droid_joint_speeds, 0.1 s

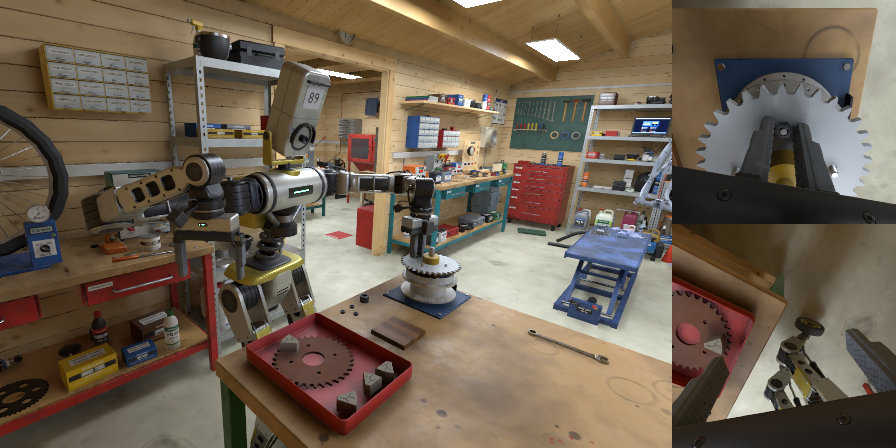R joints 97 107 -71 125 -77 111 80, 239 -437 212, 0 0 -100, -86 -51 0, 110. L joints 89 40 -83 100 -90 96 37, 451 162 133, 0 0 -100, 39 92 0, 19. Torso joints 418. Base. Camera 826 -851 500, -54 80 -26, 82 57 3

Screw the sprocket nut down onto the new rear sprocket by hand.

[-0.01, 0.03, -0.03, 0.02, -0.02, -0.04, -0.01, 0.00, 0.08, 0.01, -0.13, 0.03, 0.02, -0.08, 2.18, 0.82, 0.013, 0.000, 0.000, 0.00]
